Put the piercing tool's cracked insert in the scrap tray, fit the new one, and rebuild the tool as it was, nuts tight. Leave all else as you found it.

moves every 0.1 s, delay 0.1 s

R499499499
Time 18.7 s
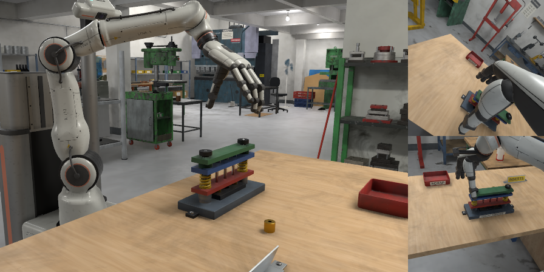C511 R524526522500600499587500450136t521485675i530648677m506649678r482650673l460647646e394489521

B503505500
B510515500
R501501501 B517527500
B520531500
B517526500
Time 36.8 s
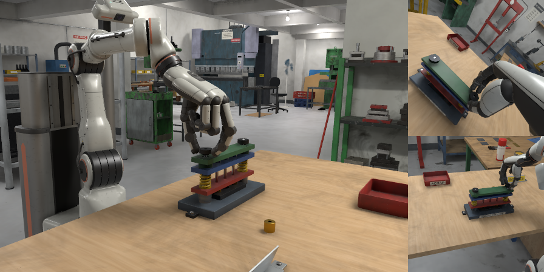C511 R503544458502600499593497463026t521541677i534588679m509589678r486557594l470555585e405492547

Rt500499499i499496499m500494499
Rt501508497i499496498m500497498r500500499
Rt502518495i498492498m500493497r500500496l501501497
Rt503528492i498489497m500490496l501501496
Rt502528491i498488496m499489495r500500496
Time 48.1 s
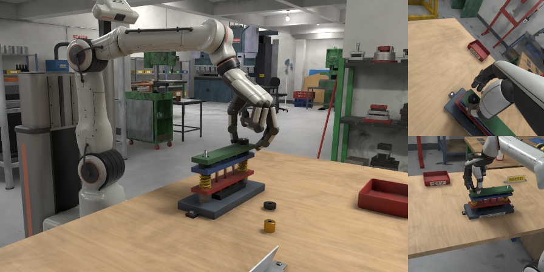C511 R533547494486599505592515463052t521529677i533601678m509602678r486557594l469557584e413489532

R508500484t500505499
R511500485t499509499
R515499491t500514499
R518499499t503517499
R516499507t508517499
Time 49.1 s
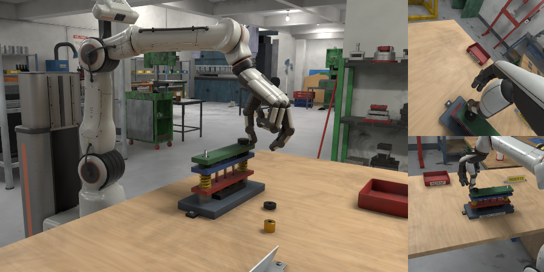C511 R542547493486599505592515464039t525542675i533601678m509602678r486557594l470556584e420489529

R484499500t499491502
R484499493t496489502
R488500487t493489502
R494499482t489491501
R501499481t487498500
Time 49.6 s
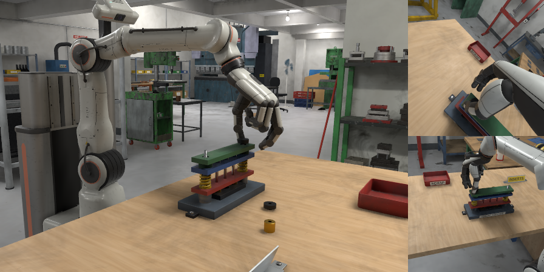C511 R535547493487599506592515463054t531526677i533601678m509602678r486557594l470556584e414489531

R509499483t487505499
R515499490t491511499
R517499497t497515498
R515499505t504516499
R512499513t509513499
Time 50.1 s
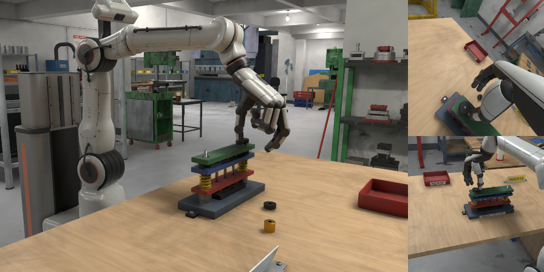C511 R539547487486599505592515464056t510524676i533601678m509602678r486557594l470556584e420489529

R505500517t511508500
R497500519t515502501
R490501516t512495502
R484500509t508491502
R482500501t503487502
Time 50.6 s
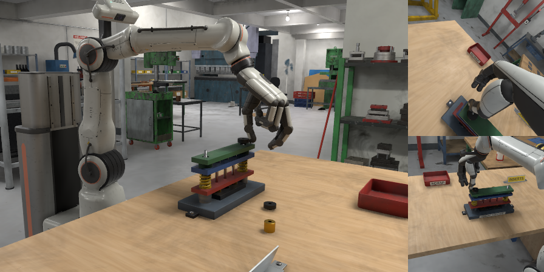C511 R540547495486599505592515464037t525543675i533601678m509602678r486557594l470556584e417489530

R483499493t498486502
R488500487t495487502
R494499482t491491501
R502499482t489498500
R509499484t488505500
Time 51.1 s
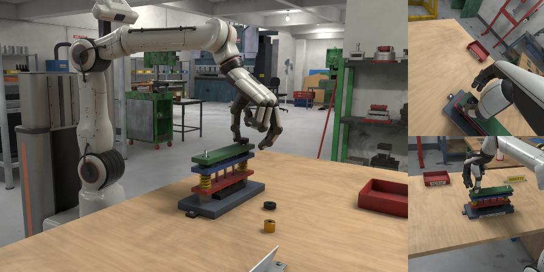C511 R535546491487599506592515463060t528520678i533601678m509602678r486557594l470556584e415489531

R514499490t491511499
R517499496t496516499
R516499505t503518499
R512499513t509517499
R506500518t512511499
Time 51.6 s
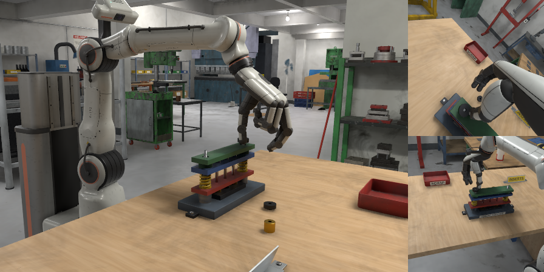C511 R541546488486599505592515464052t510528676i533601678m509602678r486557594l470556584e421489528

R498500519t515504500
R490501516t513496501
R484500508t508492502
R485500503t504489503
Rt499487503
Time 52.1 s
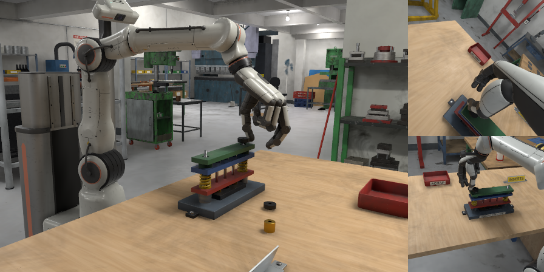C511 R540546496486599505592515464037t527543674i533601678m509602678r486557594l470556584e417489530

R497500499t496488502
Rt494490501
Rt493493500
R495499496t492496500
R490499492t492498500
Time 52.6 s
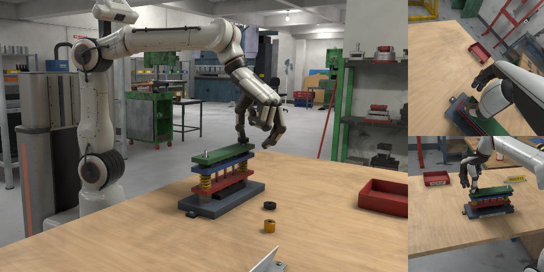C511 R538546496486599505592515463052t527529677i533601678m509602678r486557594l470556584e415489530

R490498487
R495498483t492503499
R502499483t493506499
R509499485t495510499
R514499491t499512499
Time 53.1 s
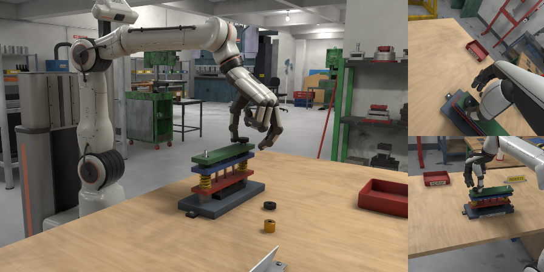C511 R535546490486599506592515463059t518521677i533601678m509602678r486557594l470556584e415489531

R517499498t503513499
R516499506t507512499
R511499513t510510499
R504500517t512505500
R497500519t513498501
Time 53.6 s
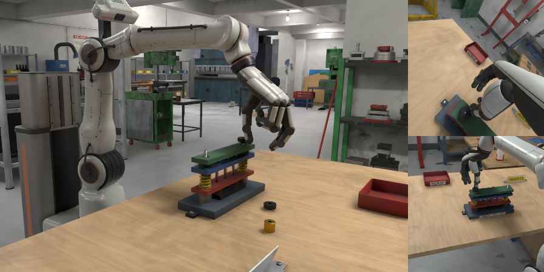C511 R542546489486599505592515464042t512539675i533601678m509602678r486557594l470556584e421489528

R490500515t509493502
R484500508t505490502
R483500500t500489502
R484500493t496491501
R486499492t494494501
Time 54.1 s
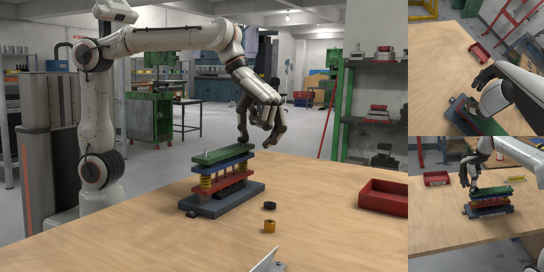C511 R537546495487599505592514463048t530532677i533601678m509602678r486557594l470556584e414489531

R486498496t492498500
R487496502498500495500t492501500
R487495504495500487500t496502500
R489496504494500486500t499503500
R494498502497500492500
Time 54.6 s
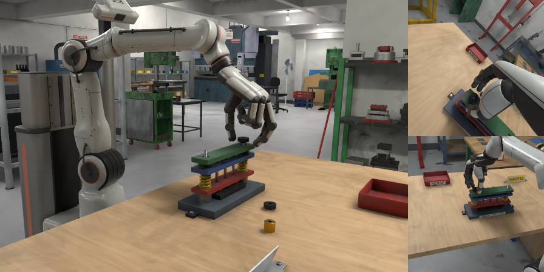C511 R531545494495600502593505463052t521528677i533601678m509602678r486557594l470556584e404490535

hold
R500500499500500500500
hold
hold
hold
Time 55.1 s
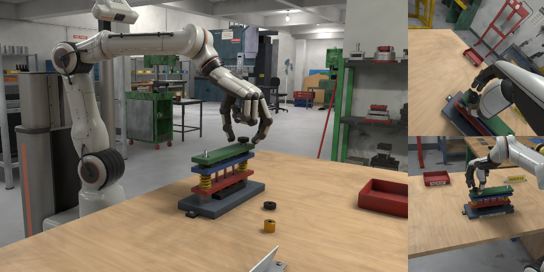C511 R530544495503600499593497463050t521531677i533601678m509602678r486557594l470556584e398492537

hold
hold
R499500499
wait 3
Rt500507500i500493500m500494500
Rt500513500i500488500m500488500
Rt500513500i500487500m500487500
Rt500513500i500488500m500487500
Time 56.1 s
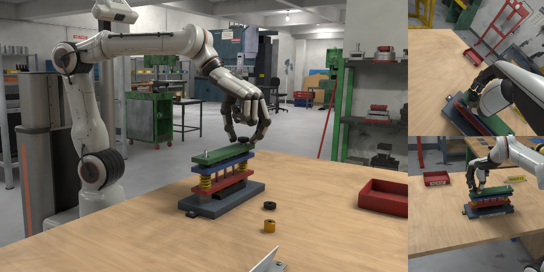C511 R530545495503600499593497463029t521541677i533591679m509591678r486557594l470556584e398492537

Rt501503499i500498499m500499499r500500499
Rt501510496i499497498m500497497r500501497l500500498
Rt502520493i499493497m499493495r500500496l501500496
Rt502524492i499490497m499490496r500500496l501501496
R500498500500496500500t502522493r500500496l501501496
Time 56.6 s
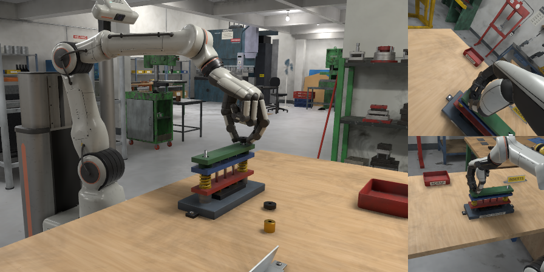C511 R530545495502600499593497463022t522544676i533587677m509588677r486557591l470556582e398492537

R501497500500490500500t502523493i498490497m500490497r500500496l501501496
R501497499500486499500m500489496r500501496
R501496499500486499500t502523493r500501496l500501497
R501495499500487499500r500501496l500501497
R501494499500490499500
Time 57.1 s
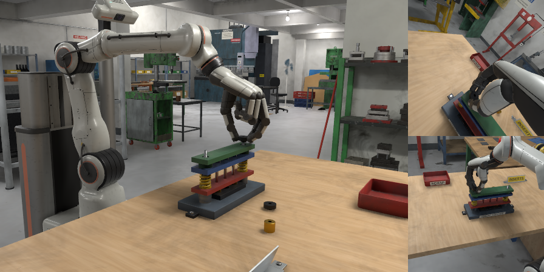C511 R530544495503600499599497484021t521544676i533585677m509587677r486558584l470558576e400491538

R501490499500493499500m500491496r500501496l500501497
R501483499500497500500
R509483500500502500500
R522490501500508500500t501516495i499494498m500493497r499502498l500501499
R533500501501511500500t501517495m500492497
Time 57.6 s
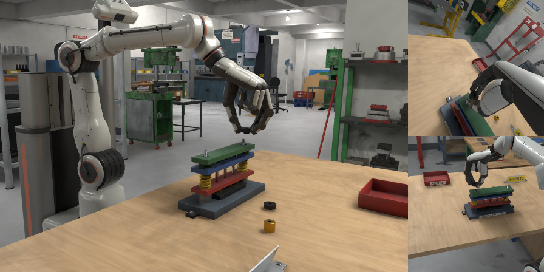C511 R533538495503600499599497487021t521545676i533586678m509588677r486559580l469559573e403490537

R538508501500513500500t502519494i499492497m499491496r499502499
R541514501500514500500t502522494i498490497m499489496
R541516502500513499500t502523493
R539520501500513499500
R535526501499512499500m500489495
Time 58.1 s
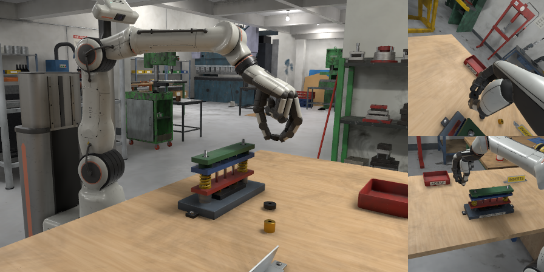C511 R554544496502600500593498464021t521546676i534587678m508589678r485560579l469560572e418489529

R529533501499510499500
R523539500499508498500
R515544500500505498500
R508547500500503499500
R503542499
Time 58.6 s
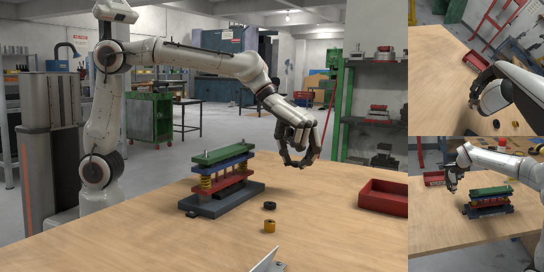C511 R568565496502600499587498450021t521546676i533587678m508588677r485560580l469560572e432490527

R500533500
R498523499
R498515499
R498508499
R499502500
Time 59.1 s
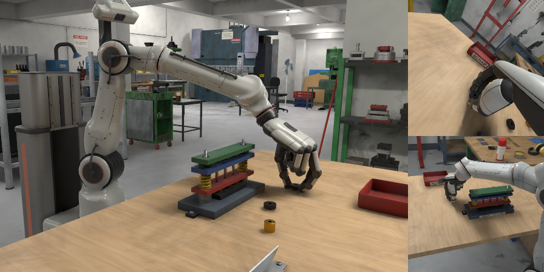C511 R568579496502600499587497450021t521546676i533587678m508588677r485560580l469560572e436490526

hold
hold
Rt501511497i499494498m500494498
Rt501500500i500499500m500499500
Rt500499500i500501500m500501500
Rt500498500i500502500m500501500
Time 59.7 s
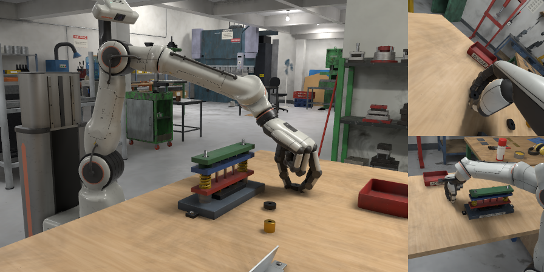C511 R568579496502600499587497450022t521545676i534587678m508589678r485560580l469560572e436490526

Rt500497500i500502499m500502499
Rt500496500i500502499m500502499
Rt500489501i500509500m500508500r500500504l501497503
Rt500487501i499510500m500509500r500498505l500498504
Rt501487501i500507500m500506500r500497510l501497508
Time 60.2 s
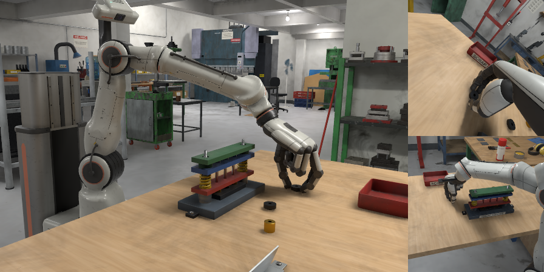C511 R568579496502600499587497450028t521543675i534592677m508594677r485560580l469559573e436490526

Rt501489501i500501500m501500500l501499505
R498497500r500500505
R498489500t500493501r500500503l501500502
R499481500t500499500r500500503l500500502
R499478500t500504500r500500503l500500502
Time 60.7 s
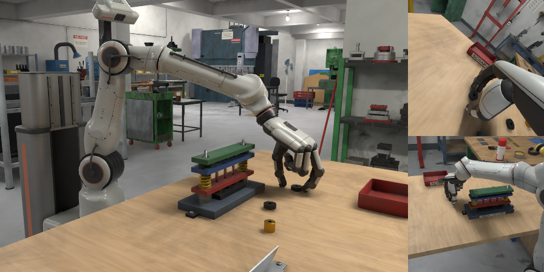C511 R568578496502600499586497450048t522529677i534598678m509598678r486558590l469556580e435490526

R498484500t500506500r500500502l500500503
hold
R499498500
Rl501499501
hold
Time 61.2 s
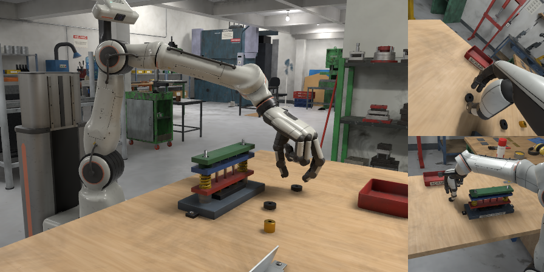C511 R568571497502600499587497450042t522534677i534598678m509598678r486557593l470555585e434490527

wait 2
Rt499495501i500508502m500503501r500499502
Rt499480503i499520504m499516503r500496517l501498505
Rt499463501i498538502m498534503r498510552l501500536
Rt500458498i496537499m497543500r494561575l496533565
Rt501469496i497525497m497533498r496592559l489582557
Ri498514496m498519497r498581525l489589525
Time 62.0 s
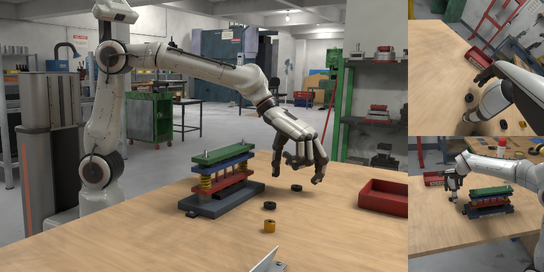C511 R568571497502600499586497450123t521494678i531639680m507637680r482587664l469568639e434490527

Rr502533502
Rr501512498l499521492
R499498499t500502501i500495501m500498500r500500499l501482506
R499493499t500508501i500488501m500492500r500495499l501495503
R499487500t500511501i500485501m500489500r500489499l501497502
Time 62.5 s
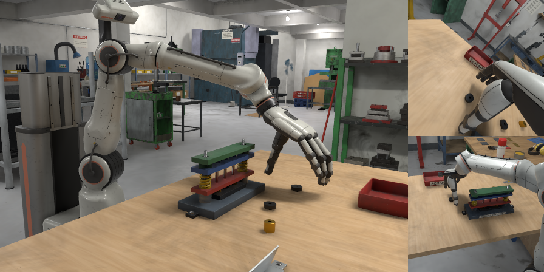C511 R568571496502600499587497450136t522485675i530647677m506649678r482647673l460641649e434490527

R499479500t500513501i500489500m500489500r500489500l500502500
R499472500i500489500m500488500r500488500l500493503
R498468500i500489500m500488500r500487500l500490504
R497467500t499502498i500489500m500488500r500488500l501489502
R495466499t499508499i500489500m500488500r500488500l501488501
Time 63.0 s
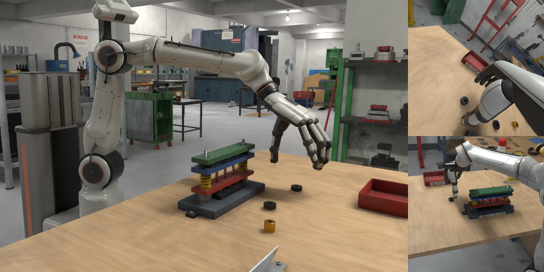C511 R568559496503600499586497450106t522500677i530626678m506631678r482628673l460630654e433490527

R492467497t500510500i500489500m500488500r500488500l500488500
R487469495t500511500i500489500m500488500r500488500l499490500
R482472493501500499500t500511500i500495500m500489500r500495500l500495500
R476477491t500510500i500496500m500495500r500496500l500497500
R472483489501500500500t500511500m500496500
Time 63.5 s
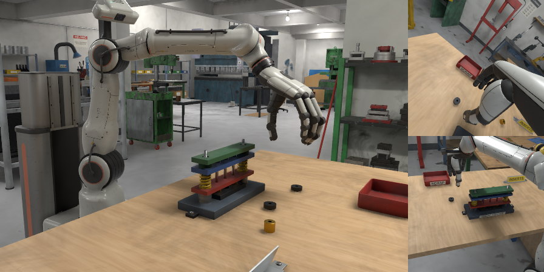C511 R563543495503600499586497450076t521513677i530610678m506612678r482611673l461613655e428489527

R469489489t500502500i500497500
R468495488501500500500t501509499i500494499m500496499
R468498488t500503500i500500499m500499500
R468500488501500500500t500507499i500498499m500498499
R468501487t499500500i500503500m500501500
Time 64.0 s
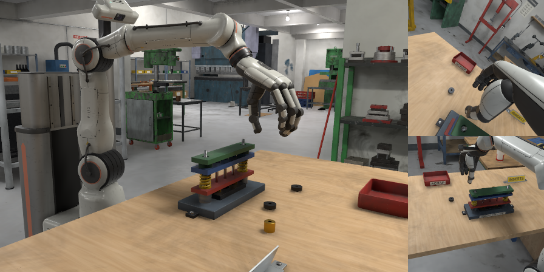C511 R547537488504600501586497450059t522525676i530605677m506607678r482609673l461612655e415489531

R468502487501500501500t500499500i500502501m500501500
R468502487501500501500
R468502488
R469501488501500500500
R470502488
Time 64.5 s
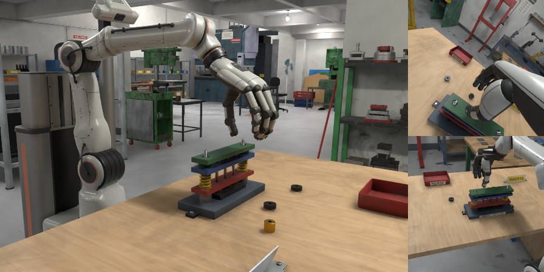C511 R530539482505600502586497450062t521525676i530608678m506608678r482609673l461612655e403490537

R473509489
R478516492501500501500
R488519495
R496518498
R500515500
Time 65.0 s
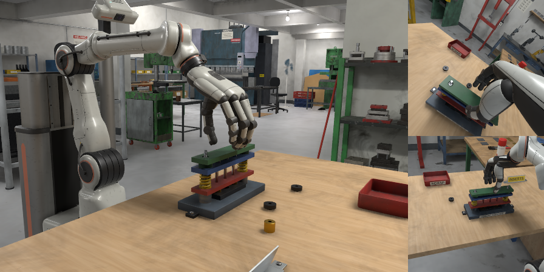C511 R517545477505600505586498450062t521525676i530608678m506608678r482609673l461612655e397493544

R500510500
R500507499
R500506499
hold
R499501500
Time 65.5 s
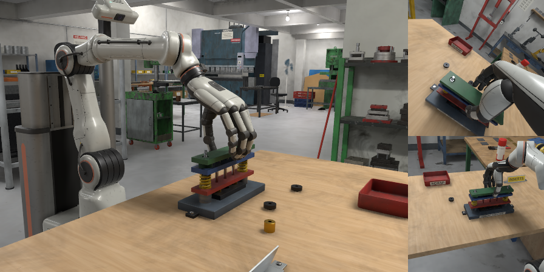C511 R517551477505600505586498450062t521525676i530608678m506608678r482609673l461612655e397493544

hold
hold
Rt500503500i500497500m500498500r500497500l500497500
Rt500506500m500499500
R500499499t500502500m500498500r500498500l500498500
Rt500506499i500496499m500498500r500499500
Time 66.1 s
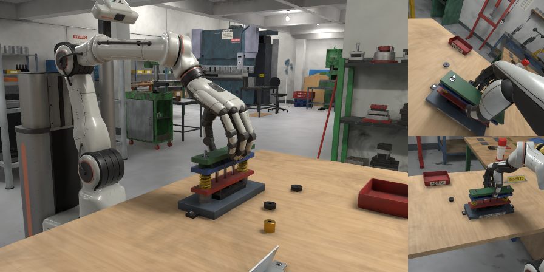C511 R517551477505600504586498450058t522527676i530606678m506607678r482607673l461610655e397493544

Rt500499500i500499500m500499500
hold
Rt500500501i500499500m500498500r500497500l500497500
Rt500507500i500492500m500492500r500492500l500492500
Rt500511500i500488500m500488500r500488500l500488500
Rt500512500i500488500m500488500r500488500l500488500
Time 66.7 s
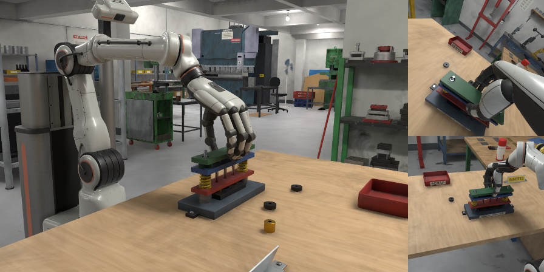C511 R517551477505600504586498450045t522532677i530599678m506598678r482599673l461602655e397493544

Rt500498500i500501500r500488500l500488500
R499501500t501519495i500490497m500497498r500498499l500498500
Rt503539487i499480494m500493496r500497499
Rt505554479i499472491m500489495r500500499
R499499500t505551480r501494498
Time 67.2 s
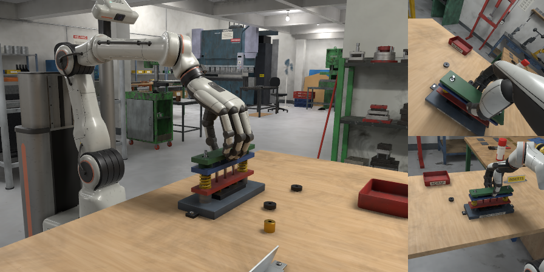C511 R517551477505600504586498450042t522534676i530598678m506596678r482594673l460595655e397493544

R500496499t505551480i499470490m501486495r501493498l501498500
R500492499
R500486500
R500481500
R500479500
